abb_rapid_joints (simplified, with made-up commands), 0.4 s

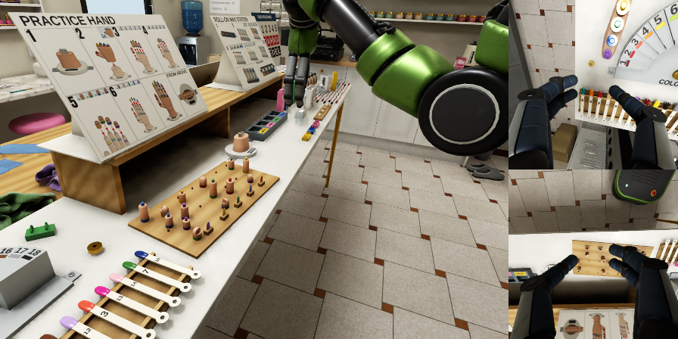R joints 13 7 117 -34 -99 -134, 482 -371 273, -1 0 -100, -31 95 0, 45, tips 0 -31 146, 12 31 147, -12 31 147. L joints 32 28 70 30 -105 79, 562 479 165, -4 15 -99, 26 -95 -16, 45, tips 0 32 146, 12 -30 146, -12 -30 146. Torso joints 814. Base. Camera 165 218 433, 52 -72 -46, -80 -60 4
T_ROB_R: MoveAbsJ [12.6,6.9,116.7,-34.1,-99.0,-133.7], v10, fine, tool0;
T_ROB_R: g_MoveTo 45.0;
T_ROB_R: Set_thumb [0.0,-31.4,145.5];
T_ROB_R: Set_index [11.5,30.7,146.8];
T_ROB_R: Set_middle [-11.5,30.7,146.8];
T_ROB_L: MoveAbsJ [31.6,27.7,69.6,30.5,-104.7,79.4], v10, fine, tool0;
T_ROB_L: g_MoveTo 45.3;
T_ROB_L: Set_thumb [0.0,32.0,145.5];
T_ROB_L: Set_index [11.5,-30.5,146.4];
T_ROB_L: Set_middle [-11.5,-30.5,146.4];
Set_torso [814.3];
Set_base [0.0,0.0,0.0];

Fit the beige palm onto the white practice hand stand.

T_ROB_R: MoveAbsJ [12.9,7.0,116.6,-33.9,-98.9,-133.9], v150, fine, tool0;
T_ROB_R: g_MoveTo 44.9;
T_ROB_R: Set_thumb [0.0,-31.3,145.8];
T_ROB_R: Set_index [11.5,30.3,147.2];
T_ROB_R: Set_middle [-11.5,30.3,147.2];
T_ROB_L: MoveAbsJ [31.4,27.5,70.0,30.5,-104.7,79.6], v150, fine, tool0;
T_ROB_L: g_MoveTo 45.9;
T_ROB_L: Set_thumb [0.0,32.4,145.0];
T_ROB_L: Set_index [11.5,-30.8,146.5];
T_ROB_L: Set_middle [-11.5,-30.8,146.4];
Set_base [2.4,74.6,-7.2];
